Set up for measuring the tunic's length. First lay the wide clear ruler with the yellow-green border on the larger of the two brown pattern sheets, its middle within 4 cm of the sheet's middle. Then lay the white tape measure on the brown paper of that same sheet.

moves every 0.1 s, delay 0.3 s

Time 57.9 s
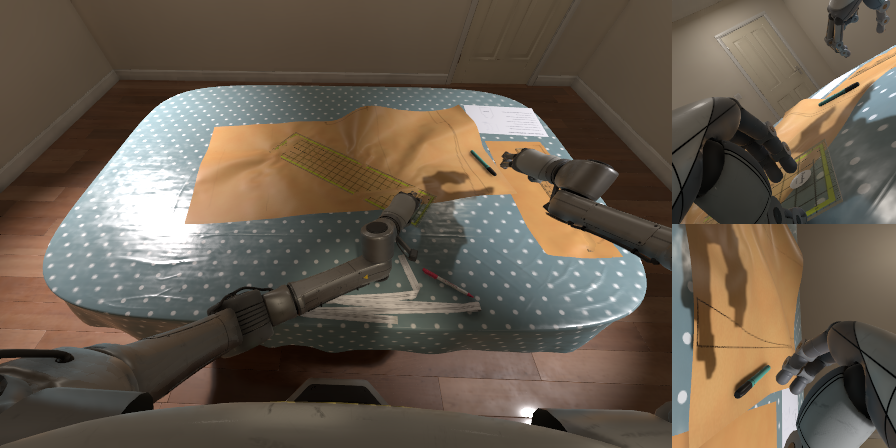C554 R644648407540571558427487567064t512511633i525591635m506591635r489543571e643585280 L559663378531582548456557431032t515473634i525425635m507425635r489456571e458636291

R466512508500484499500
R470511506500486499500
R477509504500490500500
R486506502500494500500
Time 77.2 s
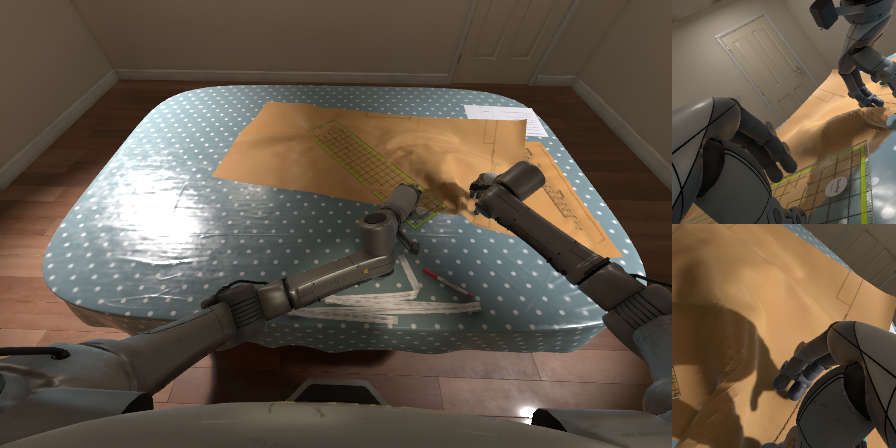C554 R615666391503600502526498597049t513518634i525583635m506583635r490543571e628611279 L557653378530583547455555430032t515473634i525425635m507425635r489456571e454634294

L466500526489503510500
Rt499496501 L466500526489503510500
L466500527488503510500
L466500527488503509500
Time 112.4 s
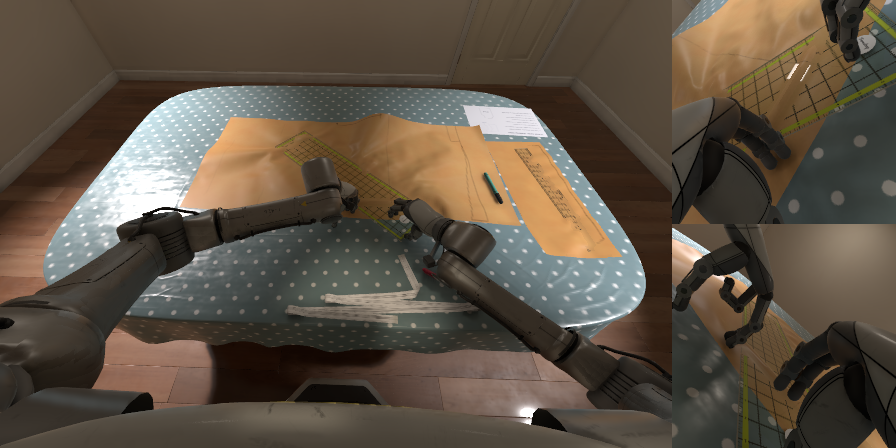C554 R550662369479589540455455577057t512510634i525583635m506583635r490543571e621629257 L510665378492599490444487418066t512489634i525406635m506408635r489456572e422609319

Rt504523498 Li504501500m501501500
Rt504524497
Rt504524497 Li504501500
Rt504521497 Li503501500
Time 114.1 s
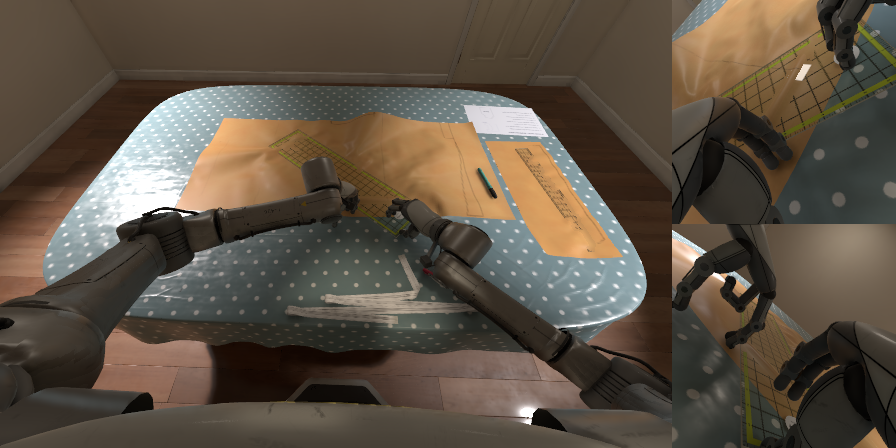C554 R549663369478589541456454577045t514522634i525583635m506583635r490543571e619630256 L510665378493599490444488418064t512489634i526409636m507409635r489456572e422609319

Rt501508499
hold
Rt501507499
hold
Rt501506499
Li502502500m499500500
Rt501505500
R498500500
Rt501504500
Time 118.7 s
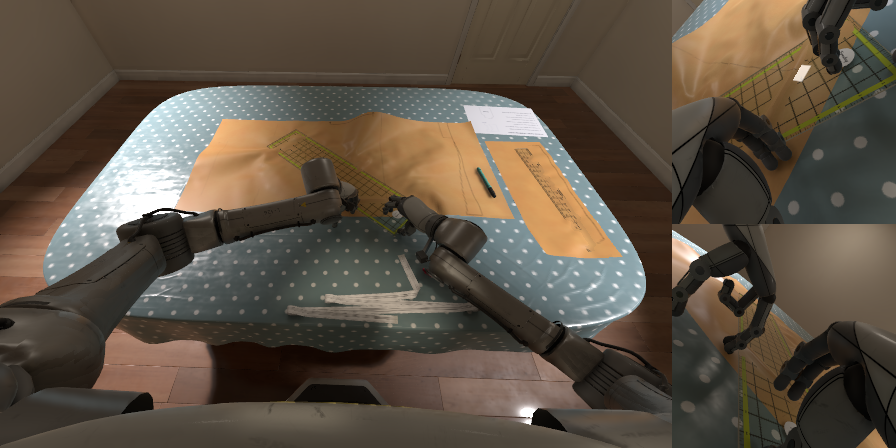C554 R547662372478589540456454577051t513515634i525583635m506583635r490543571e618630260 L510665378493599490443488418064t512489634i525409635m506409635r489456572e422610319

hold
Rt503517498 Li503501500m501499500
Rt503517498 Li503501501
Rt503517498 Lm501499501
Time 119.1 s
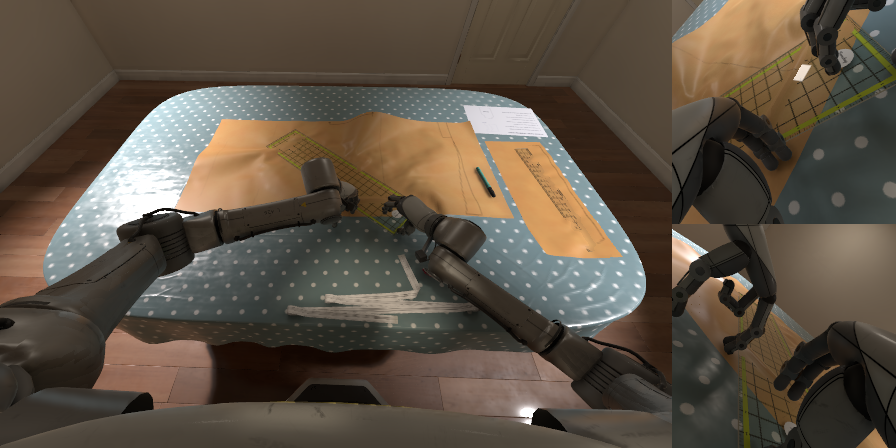C554 R546662372478589540455455577051t513515634i525583635m506583635r490543571e617630261 L510665378493599490444488418064t512489634i525409635m506409635r489456572e422610319

Rt503518498
hold
R495503503t503518498
Lm500499500
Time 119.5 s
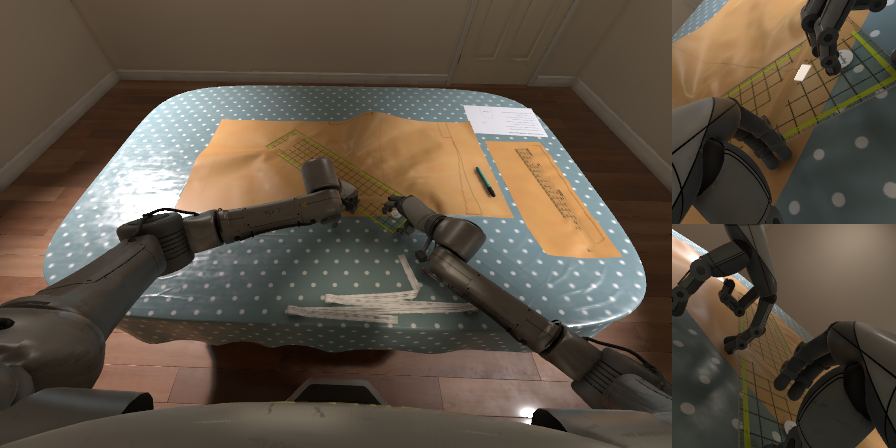C554 R546662372478589540455454577050t513516634i525583635m506583635r490543571e617630260 L510665378493599490444488418064t512489634i525409635m507409635r489456572e422610319

R494502503t503518497
R494502504
R493502504t503519497 Li503500500
hold
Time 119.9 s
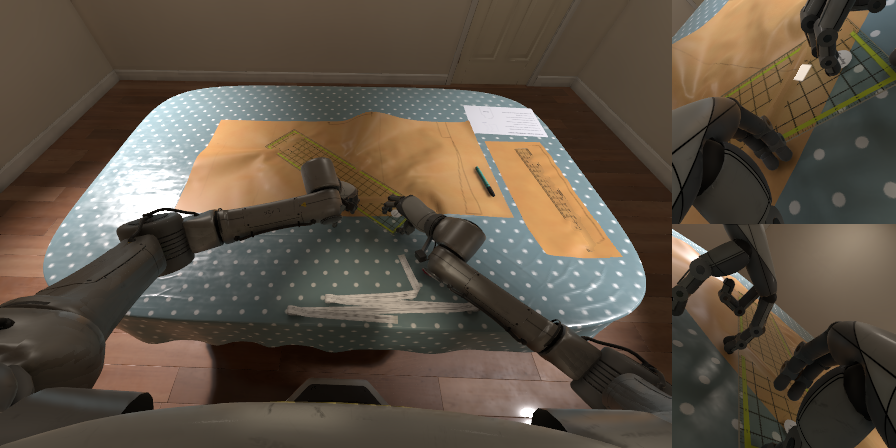C554 R546662372478589540455455577049t513517634i525583635m506583635r490543571e617630261 L510665378493599490444488418064t512489634i525409636m507409635r489456572e422610319

R493502503
R493502504
Li504499501
R494502503t503520497 Lm500498501
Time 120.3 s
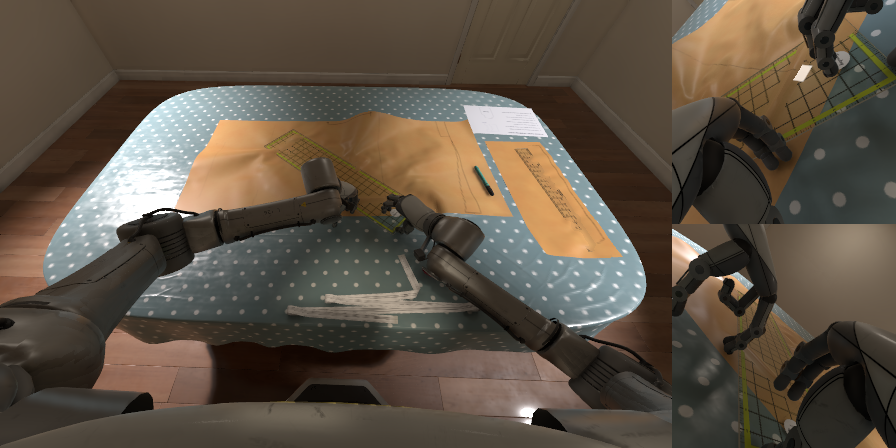C554 R546662373478589540455455577049t513517634i525583635m506583635r490543571e617630261 L510665378493599490444488418064t512489634i525410635m507409635r489456572e422610319

R494502503
hold
hold
hold
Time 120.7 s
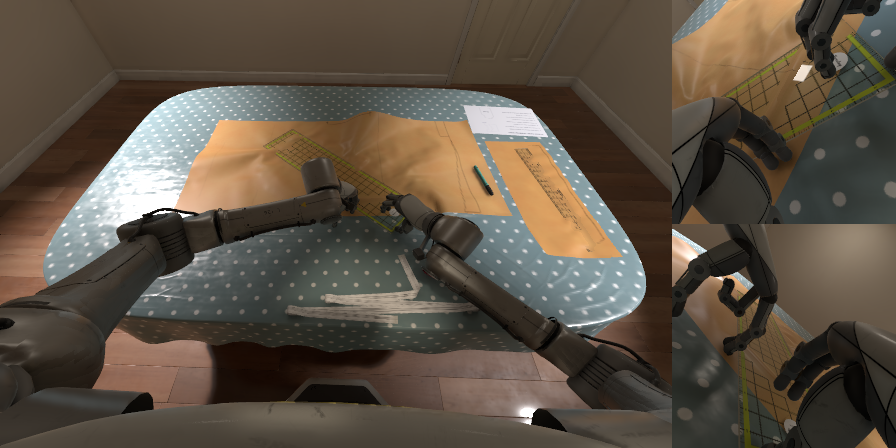C554 R545662374478589540455455577049t513517634i525583635m506583635r490543571e616630262 L510665378493599491444488418064t512489634i525410636m507409635r489456572e422610319

hold
Rt503520497
Li504498500
Lm501498500
hold
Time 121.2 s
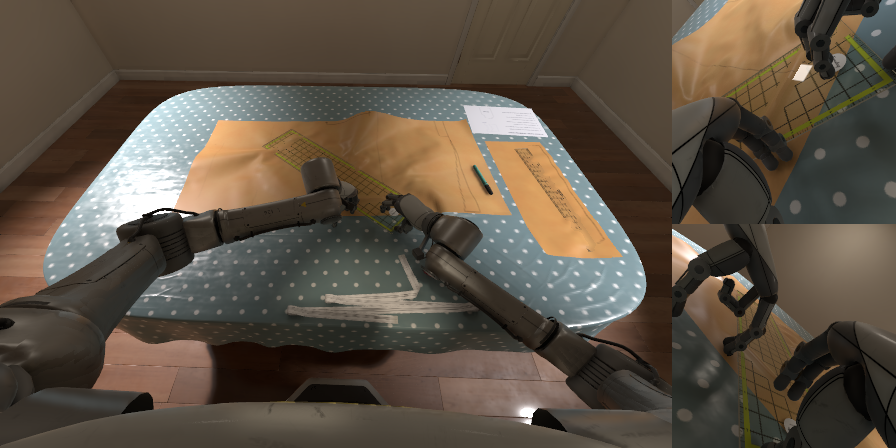C554 R545663374478589540455455577048t513518634i525583635m506583635r490543571e616630262 L510665378493599491444488418064t512489634i526410636m506409635r489456572e422610319

hold
Li503498500
hold
Rt503518497
Rt503517498
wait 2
Li502498500
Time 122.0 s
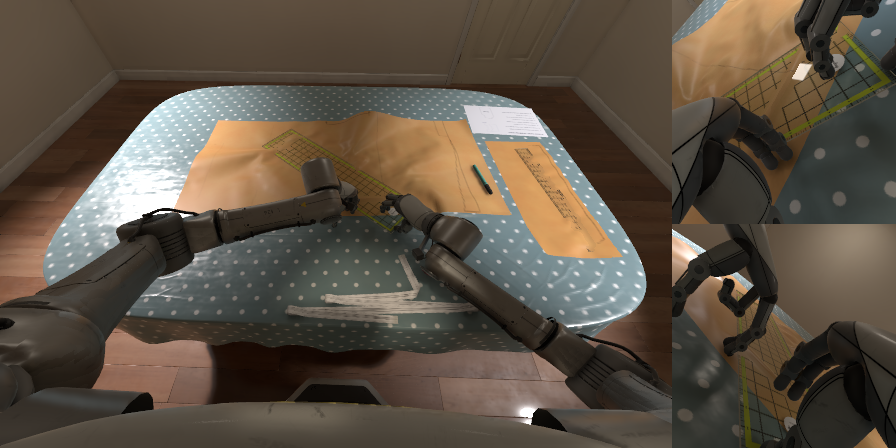C554 R545663374478589540455454577047t513520634i525583635m506583635r490543571e616631262 L510665378493599490444488418064t512489634i526409635m507409635r489456572e422610319

Rt503515497 Lm501499500
Lm502499500
Rt503514498 Lm502499501
hold
Rt502513498
Li502497501
Rt502512498
hold
Rt502511498 Lm500499501
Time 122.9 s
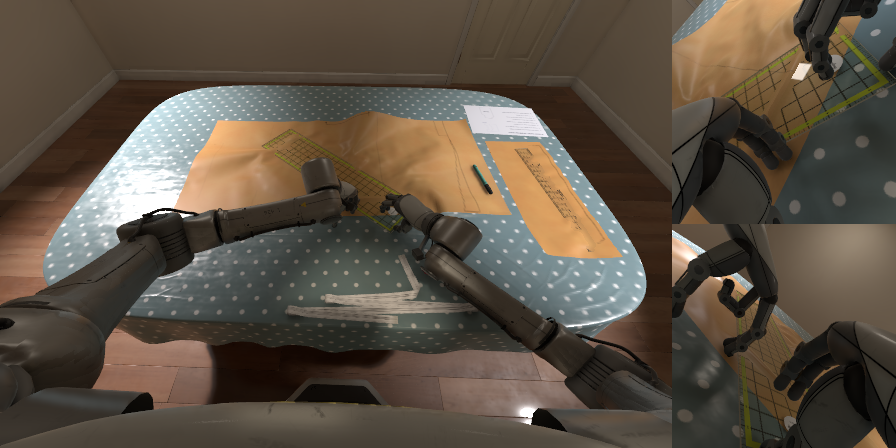C554 R545663374478589540456454577046t514520634i525583635m506583635r490543571e616631262 L510665378493599490444488418064t512489634i526409635m507409635r489456572e422610319

hold
hold
R496501501501500501500t502510499
hold
Rt502509499
hold
Rt501508499
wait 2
Rt501507499
hold
Li503496500
Rt501506499
Rt501506500
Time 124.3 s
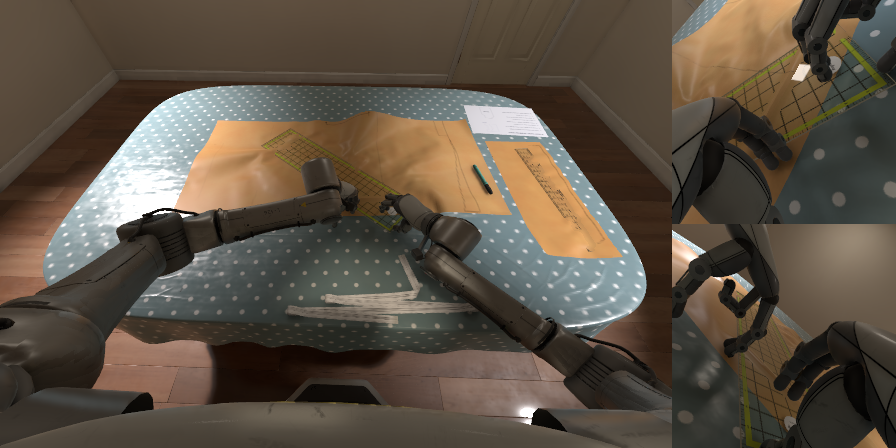C554 R545663374478589540455454577046t514520634i525583635m506583635r490543571e615631262 L510665378493599491444488418064t512489634i525409636m507409635r489456572e422609319

hold
Rt501505500
hold
hold
Rt501504499
R498501500
hold
Rt501503500
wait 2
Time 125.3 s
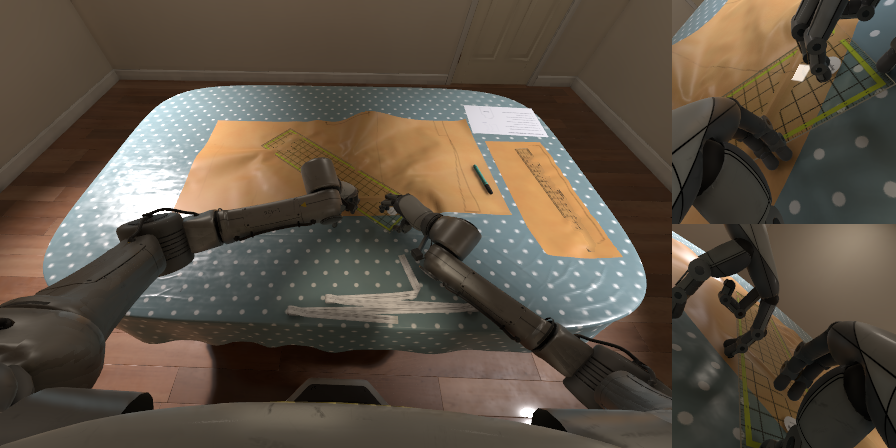C554 R545663374477589540455454577046t514520634i525583635m506583635r490543571e615631261 L510665378493599491444488418064t512489634i525409635m507409635r489456572e422609318

Rt500502500
hold
hold
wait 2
Rt500501500
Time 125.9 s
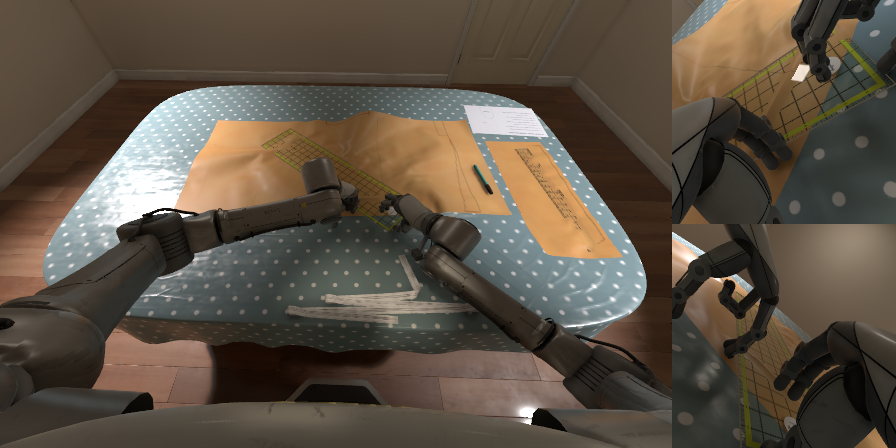C554 R545663374477588541456453577047t514520634i525583635m506583635r490543571e615631261 L511665378493599491444488418064t512489634i525409635m507409635r489456572e422609318

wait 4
Rt500500501
hold
Li504496499
hold
Rt500499500 Li503496500m500499500
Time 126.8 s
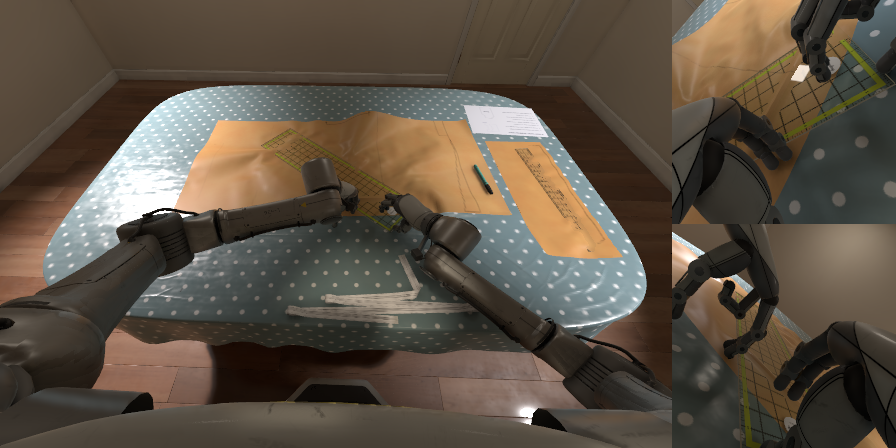C554 R545663374477588541456453576047t513520634i525583635m506583635r490543571e615631261 L511665378493599491444488418064t512489634i525409635m507409635r489456572e422609318

hold
Li500498501
Rt500498499
Li500499501m501499501
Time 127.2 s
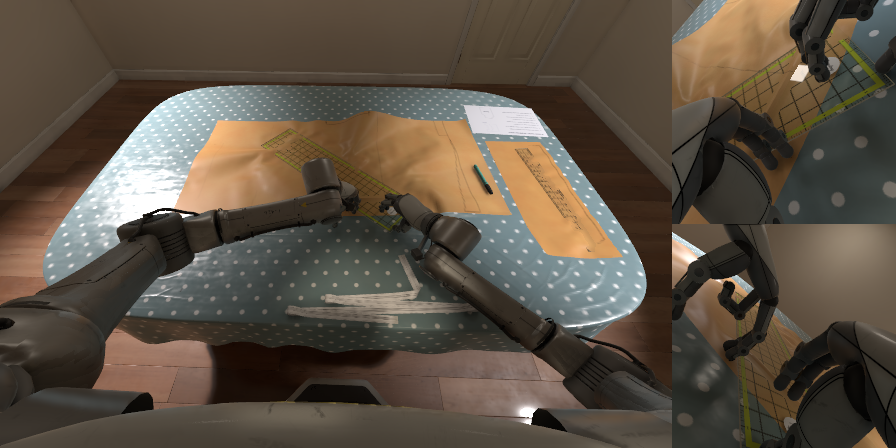C554 R544663374477588541456453577047t513520635i525583635m506583635r490543571e615631261 L511665378493599490443488418065t512489634i528408635m506409635r489456572e422609318

Li500499500
hold
Li499499500
Rt500498501
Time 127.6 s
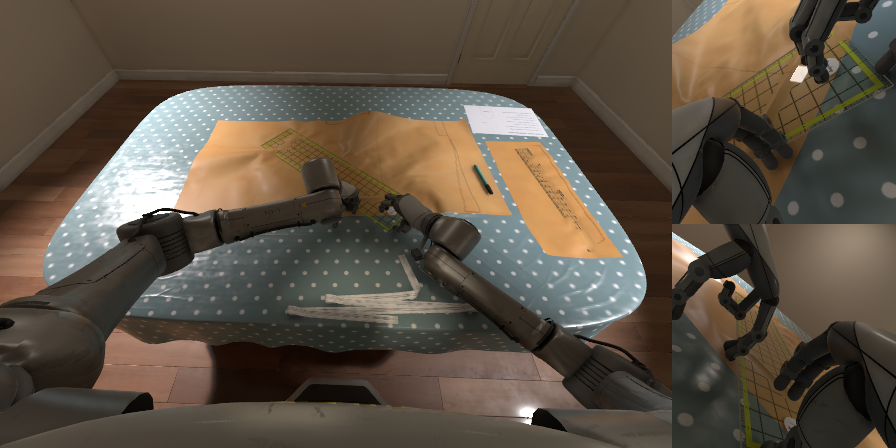C554 R544663374477588541456453576048t513519633i525583635m506583635r490543571e615631261 L511665378493599490443488419065t512489634i527408635m506409635r489456572e422610318

hold
Li499500501
R499501500
Lm502498501
Li499500500
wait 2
Li499501500
hold
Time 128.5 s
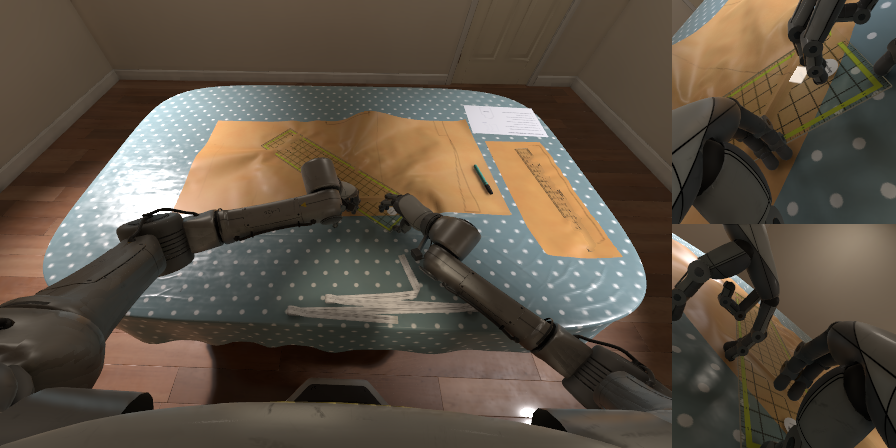C554 R544663374477588541456453576048t513519634i525583635m506583635r490543571e615631261 L511665378493599490443488419065t512489634i526408636m507409635r489456572e422610318

hold
hold
Rt500497500
Li499502500
hold
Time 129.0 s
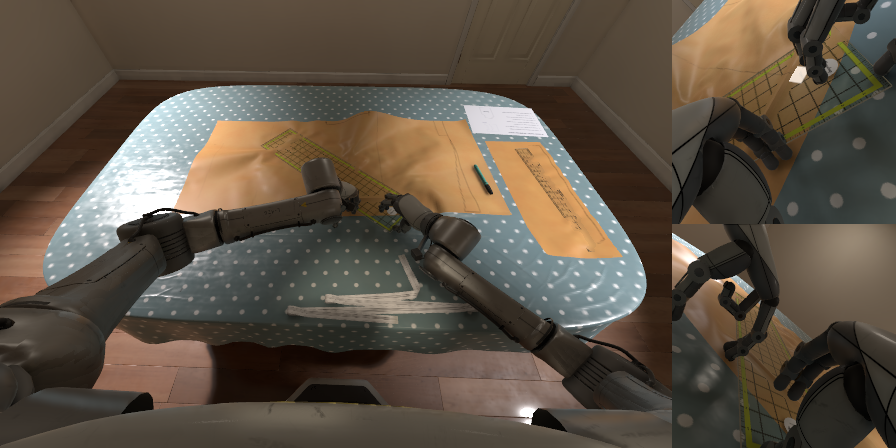C554 R544663374477588541456453576048t513519634i525583635m506583635r490543571e615631261 L511665378493599490443488419065t512489634i526408635m507409635r489456572e422610318

hold
R500501499
R501501498
R503501496
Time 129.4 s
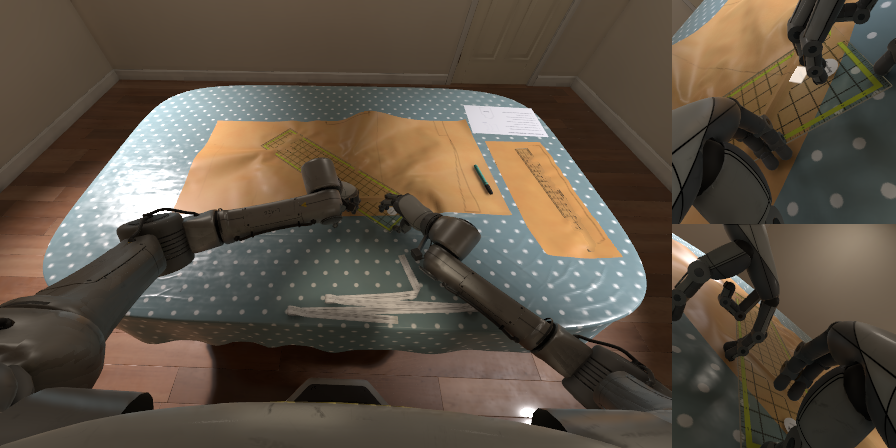C554 R544663374477588541456453576048t513519634i525583635m506583635r490543571e615631261 L511665377493599490443488419064t512489634i526408635m507409635r489456572e422609318

R505501494t499497501
R506499494 L498505497
R506497494 L498503497i498502501
R505492495 L498500498i498503501
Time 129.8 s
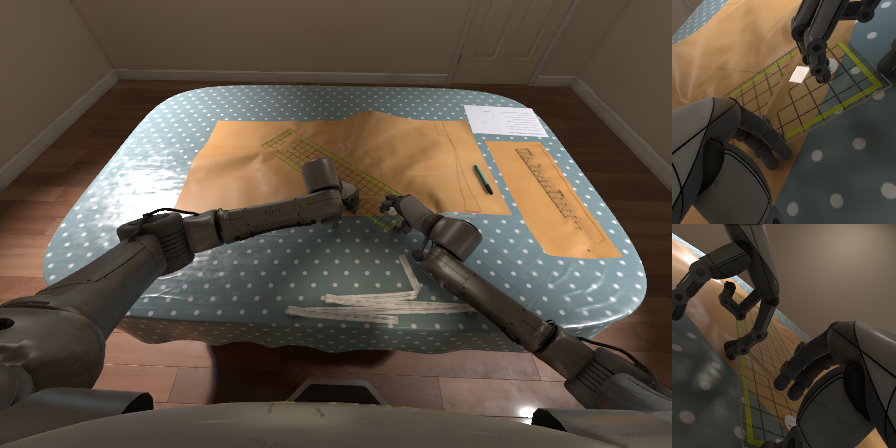C554 R545663372477588541456453576047t513519634i525583635m506583635r490543571e616631260 L511665377493599490443488419064t512489634i526408635m507409635r489456572e422609318

R504486497 L498496498
R502481498t500501499 L498488498i499504500
R500479498t500502499 L498480499i501500499m499501500
R496480500 L492477500500500500500
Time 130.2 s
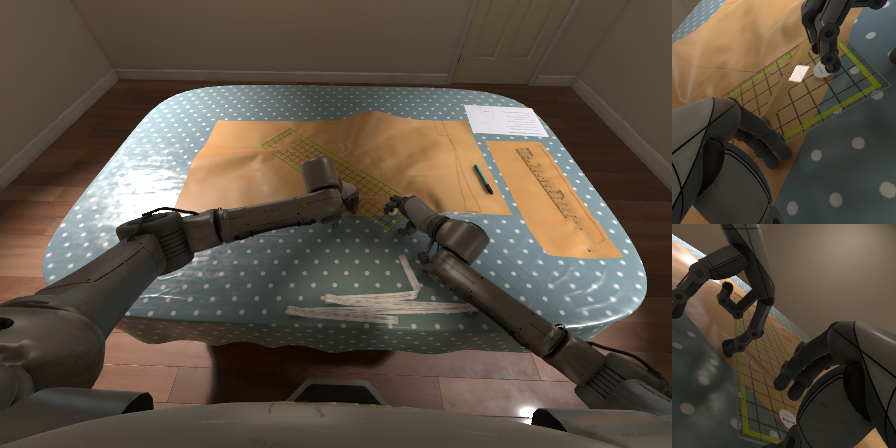C554 R548660370477588541456453577050t513516635i525583635m506583635r490543571e619629258 L510664377492599489443487419065t512489634i524410636m508407636r489456572e422609318

R490484504500499500500t500501500 L485480500i501498499m499502499
R480490511501497500500 L474487502500501500500
R471494518501496501500e487499530 L465495503500501499500
R465498522501496501500e480500533 L459500503500501499500
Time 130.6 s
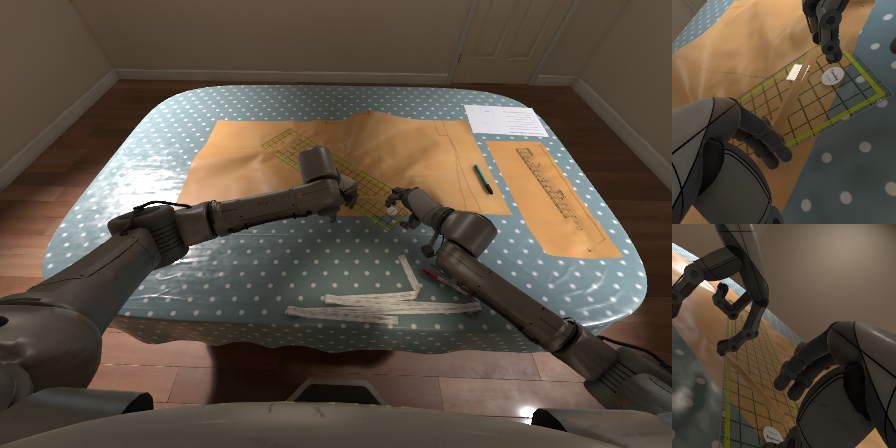C554 R547653371477588541456453576049t513518634i525583635m506583635r490543571e621627259 L508657377492599489443487419064t512489634i525410635m507408636r489456572e420606320

R462499523501496501500e475502533 L457502503501501499500
R461499523501496501500 L456501504
R462499523501495501500 L457502503501501500500e469489488
R462499523502495501500 L459501503501501500500
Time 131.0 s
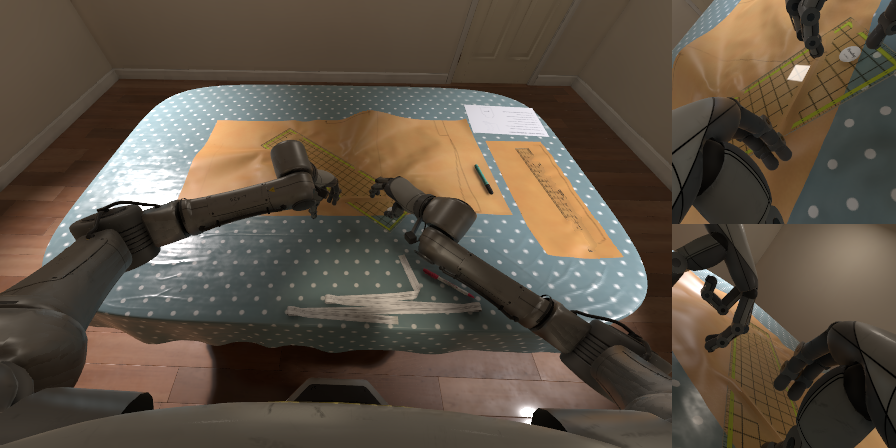C554 R532651380473587540452451573048t513518634i525583635m506583635r490543571e613627273 L491655378493599490441488420064t512489634i525409635m507409635r489456572e405603315

R462499523502496501500 L463501503500501499500
R462499523502496501500 L473501502
R462499523502496501500 L483500501
R463500523501496501500 L492500500
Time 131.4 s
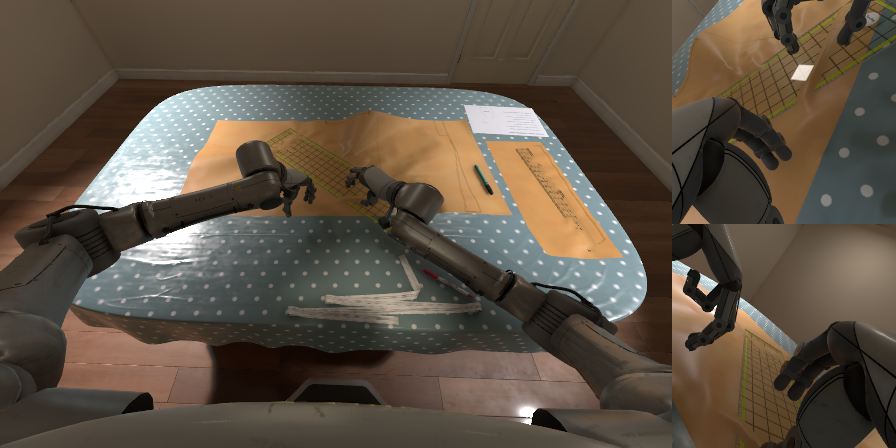C554 R516651391469586540448450569048t513518634i525583635m506583635r490543571e601627287 L474656380494599492440490421064t512489634i525409635m507409635r489456572e392599310

R464500523501496501500 L498499499
R466500522501496501500
R469501521501497501500
R474503519
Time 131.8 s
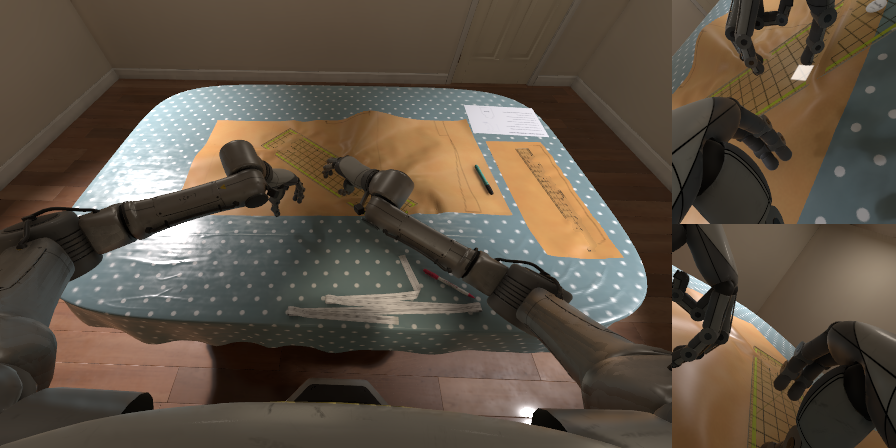C554 R502651400466586539444448565048t513518634i525583635m506583635r490543571e591624296 L470657381494599491440490421064t512489634i525409635m507409635r489456572e390598308

R480504517501500500500
R487503512
R492502507
hold
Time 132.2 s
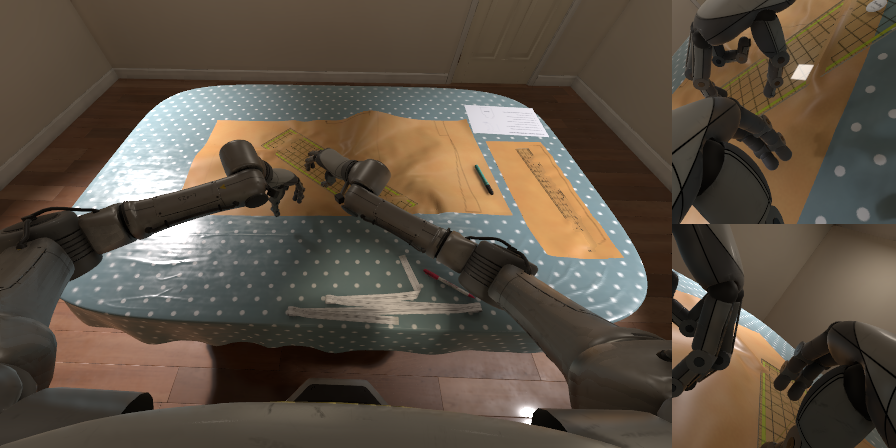C554 R489653409464585538442447562048t513518634i525583635m506583635r490543571e579619306 L470656381494599491440490421064t512489634i525409635m507409635r489456572e390597308

hold
hold
hold
hold
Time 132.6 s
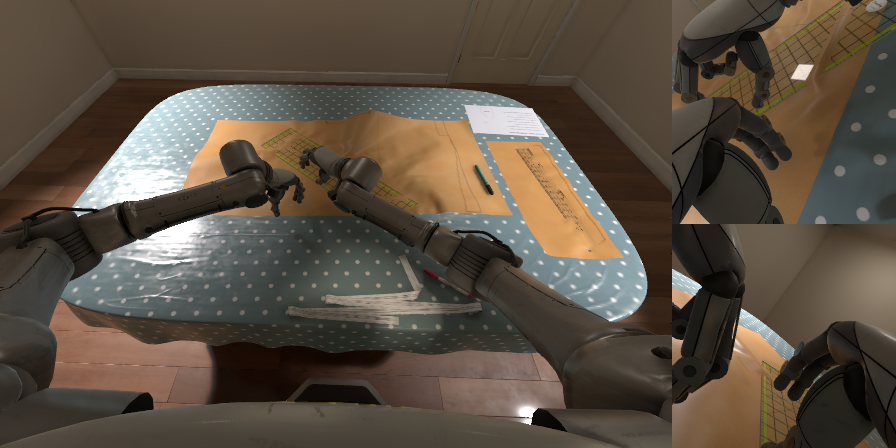C554 R486654412464585539442447562048t513518634i525583635m506583635r490543571e572617308 L470656381494599491440490421064t512489634i525409635m507409635r489456572e390598308

hold
hold
R502499499 L502500499
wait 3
R501502498 L501502500
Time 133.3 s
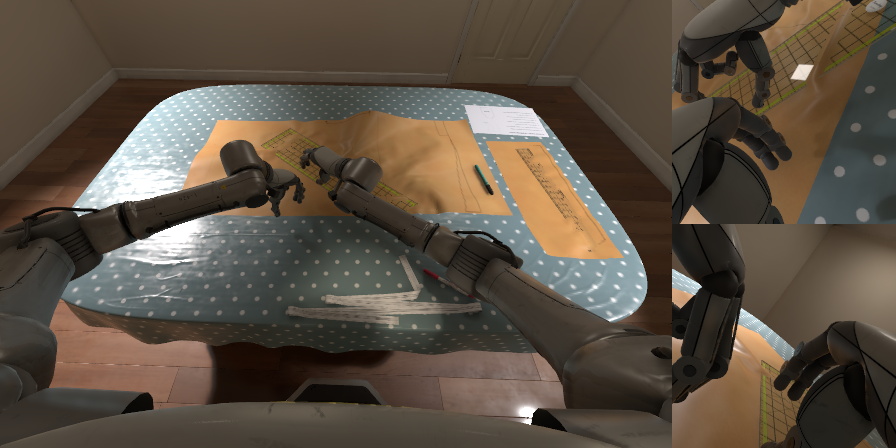C554 R486654412464585539442447562048t513518634i525583635m506583635r490543571e572618308 L470657381494599491440490421064t512489634i525409635m507409635r489456572e390598308

R501506498 L502507501
R500511499 L503512502
R500513499 L503515503
R500512499 L503513502
R500509499 L502510500
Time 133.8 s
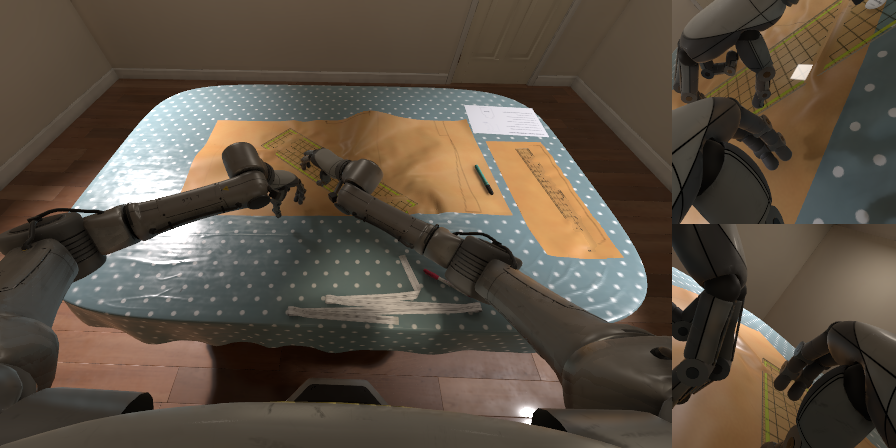C554 R486656412464585539442447562048t513518634i525583635m506583635r490543571e571618308 L471660382494599491440489421064t512489634i525409635m507409635r489456572e391599308

R501506499 L501507499
R501505499 L500506499
R502503500 L501504499
R503501501 L500504499i500499501
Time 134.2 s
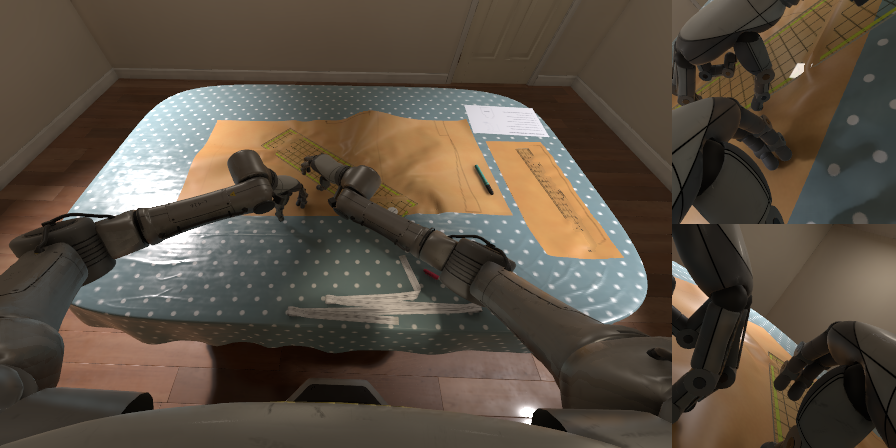C554 R486661412464585539442447562048t513518634i525583635m506583635r490543571e569619307 L471665382494599491440489421064t512489634i525409635m507409635r489456572e393602308

R504501503 L500504499m500499501
R504500503 Li501498501m500498501
R503500503 L500505498
R503500502
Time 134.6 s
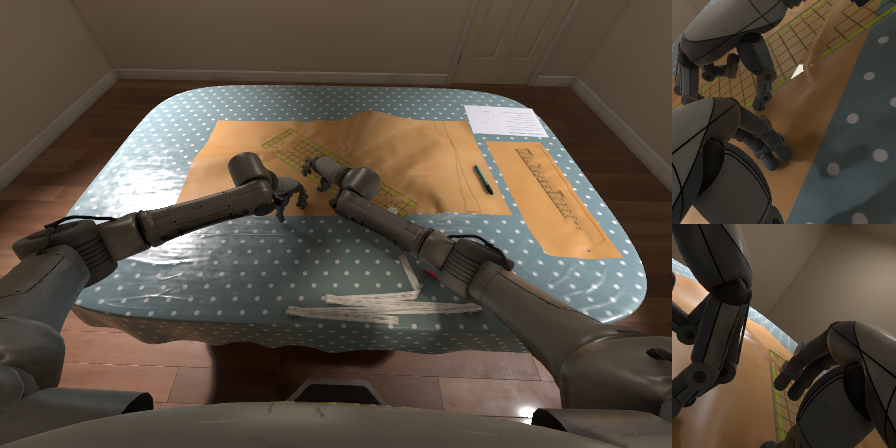C554 R486662413464585539442447562047t513519634i525583635m506583635r490543571e569619308 L471665383495600492440491421063t512489634i525410635m507410635r489456572e393603308

Li501497500
Lm499497500
Rt500498500 Li501496500
Rt500497500
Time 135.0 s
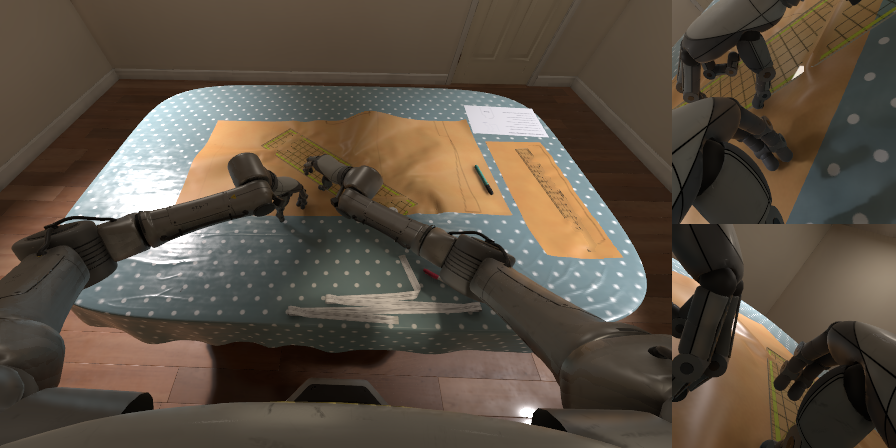C554 R488662415464585539442447562047t514520634i525583635m506583635r490543571e569618309 L471665383495600493440491421063t512489634i525411635m507410635r489456572e393603308

Lm500497501
Li501495500m500497501
R501500500
R502500501t499497500 Li501495501
Lm500497501
R502500501t499496501
R502500501 Li501494500m500497501
R503500501
hold
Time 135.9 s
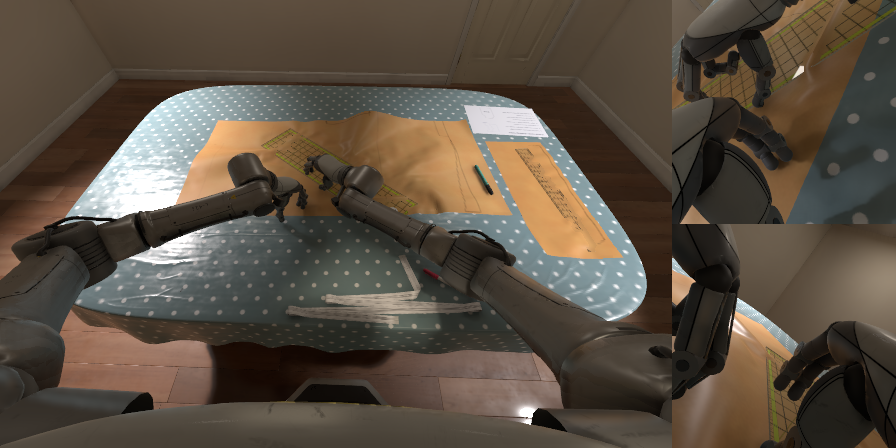C554 R488662415464585539442447562047t513519634i525583635m506583635r490543571e569617310 L471665383495600493440491420063t512489634i526410636m507409635r489456572e393603308

R503500501
R503500501
R503501501 Li500494500
Rt499496500
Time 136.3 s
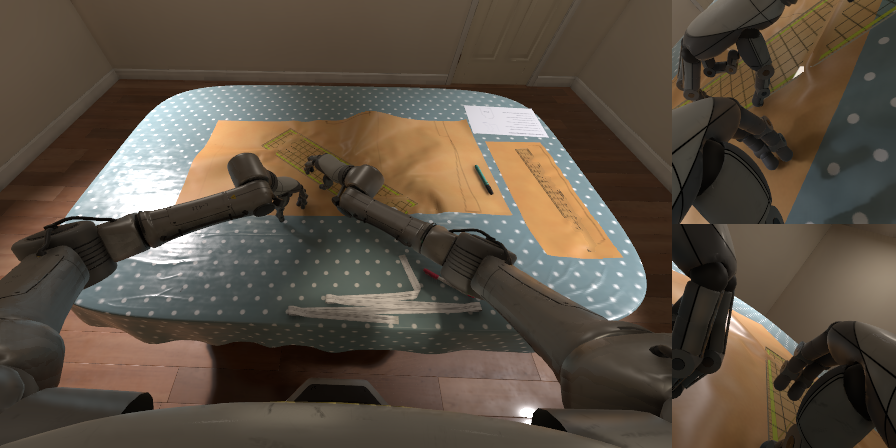C554 R488662416464585539443447562047t513519634i525583635m506583635r490543571e570617310 L471665383495600493440492420064t512489634i526410636m507409635r489456572e393603308

hold
hold
hold
Rt499496499
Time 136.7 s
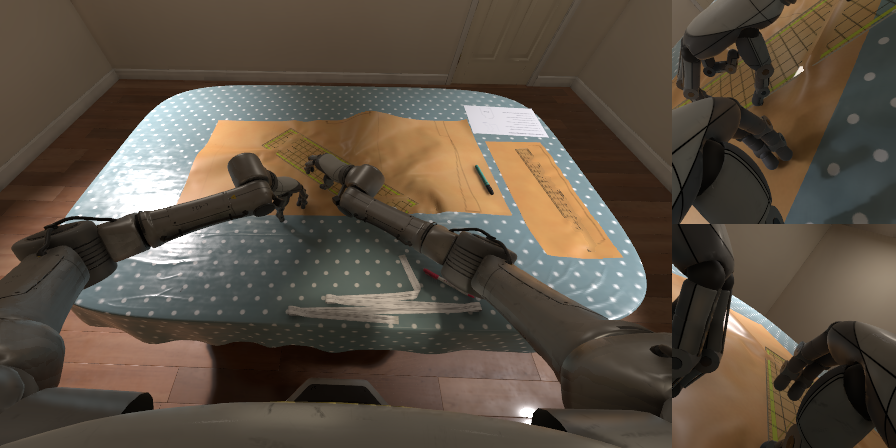C554 R489662416464585539443447562047t513519634i525583635m506583635r490543571e570617310 L471665383495600493440492421064t512489634i526409636m507408635r489456572e393603308

Lm500498501
R502500501
R503500501t499496500 Li501494499
R503500501
R504500501 Lm500499500
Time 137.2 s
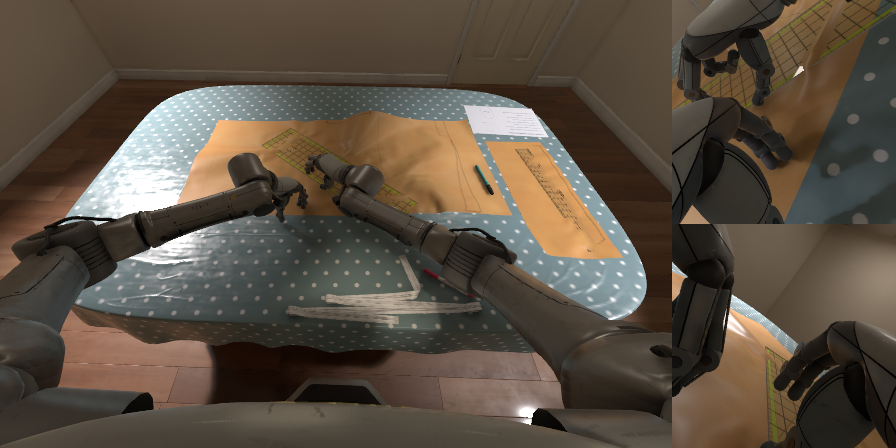C554 R489662416464585539443447562048t513519633i525583635m506583635r490543571e570616310 L471665383495600493440492421064t512489634i525409636m507408635r489456572e393603308

Rt499497501 Li500498500m500499501
R504500501 Li500500501
R503500502 Li500501500m500500501
R503501502 Li500502500
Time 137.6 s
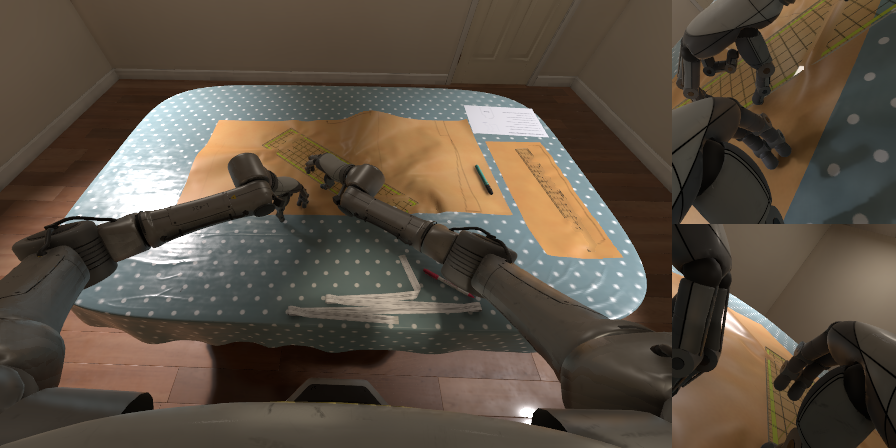C554 R489662416464585539443447563049t513518633i525583635m506583635r490543571e570616311 L471665383495600493440492421067t512489634i526404635m507408635r489456572e393603308

R503501501 Li499504500m500501501
R504501501 Li499505500
Rt500498500 Lm500502501
Li499506500
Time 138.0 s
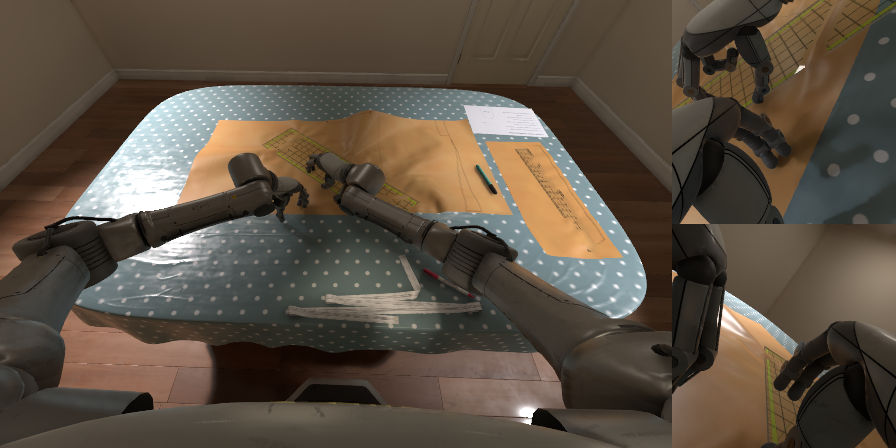C554 R489662417464585539443447563049t513518634i525583635m506583635r490543571e570616311 L471665383495600493440492421068t512489634i526404635m507407635r489456572e393603308

Li500504501
R502500501t499497501 Li500501500
Lm500503501
Li500499500
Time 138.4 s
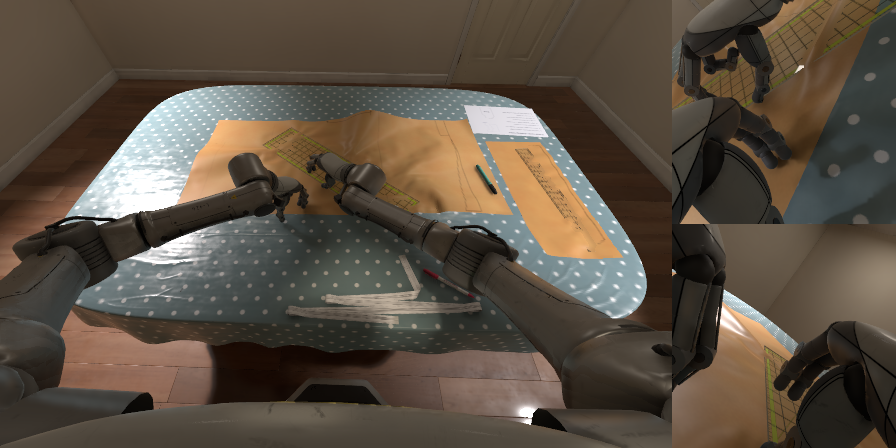C554 R490662417464585538443447563048t513519634i525583635m506583635r490543571e570616311 L472665383495600493440492421065t512489634i525409635m507407635r489456572e394603308

hold
R503501501
R503501502 Lm500504501
R503501502
